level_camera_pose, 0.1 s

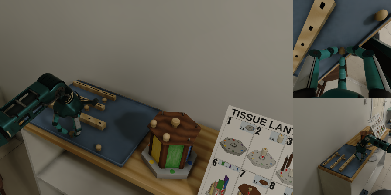R -228 631 666, 0 100 0, -28 0 -96, 29, tips 0 -22 153, 20 12 153, -20 12 153. Base. Camera 668, 4 57 82, 100 -8 0
R443658416500600500472500404029t500500500i500500500m500500500 B500500500

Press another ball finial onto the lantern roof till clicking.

R443660416500600500471500404029
